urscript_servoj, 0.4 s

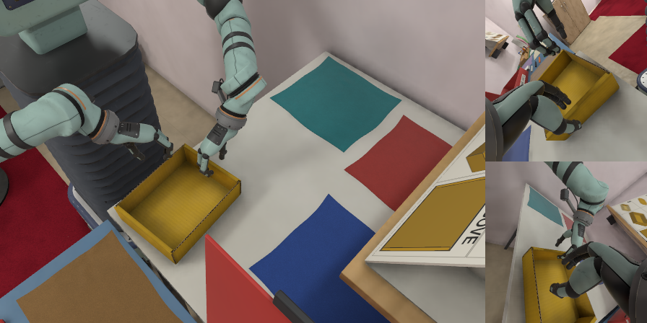R joints 32 33 -39 115 -162 77 169, 435 -38 129, 8 10 -99, 64 75 13, 40, tips 13 13 104, 18 65 105, 3 66 105. L joints 48 25 -41 73 96 -82 -26, 508 65 66, 0 4 -100, -9 100 4, 33, tips 13 -16 105, 17 -62 105, 3 -62 105. Torso joints 313. Base. Camera 917 -245 780, -42 41 -81, 71 71 -1
servoj([0.5595, 0.5760, -0.6890, 2.0109, -2.8345, 1.3401, 2.9458]) # right
rq_move(129) # right
set_thumb([0.013, 0.013, 0.104]) # right
set_index([0.018, 0.065, 0.105]) # right
set_middle([0.003, 0.066, 0.105]) # right
servoj([0.8359, 0.4447, -0.7138, 1.2807, 1.6743, -1.4297, -0.4537]) # left
rq_move(150) # left
set_thumb([0.013, -0.016, 0.105]) # left
set_index([0.017, -0.062, 0.105]) # left
set_middle([0.003, -0.062, 0.105]) # left
set_torso([0.313])
set_base([0.000, 0.000, 0.0000])

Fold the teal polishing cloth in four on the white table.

servoj([0.5601, 0.5755, -0.6896, 2.0110, -2.8357, 1.3409, 2.9463]) # right
rq_move(128) # right
set_middle([0.003, 0.065, 0.105]) # right
servoj([0.7913, 0.5164, -0.6775, 1.4014, 1.6412, -1.3809, -0.3332]) # left
rq_move(129) # left
set_thumb([0.012, -0.013, 0.105]) # left
set_index([0.017, -0.066, 0.105]) # left
set_middle([0.003, -0.066, 0.105]) # left
set_base([0.000, 0.000, 0.0001])
